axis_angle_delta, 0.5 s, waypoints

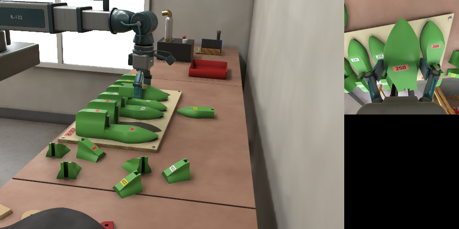R 659 -105 127, 0 0 -100, -12 -99 0, 82. Camera 907 -1310 493, -11 94 -33, 99 14 5

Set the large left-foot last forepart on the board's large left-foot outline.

position: -1.1 -1.8 -1.8; rotation: 0.00 0.00 -1.00 3.5; gripper: 7.2
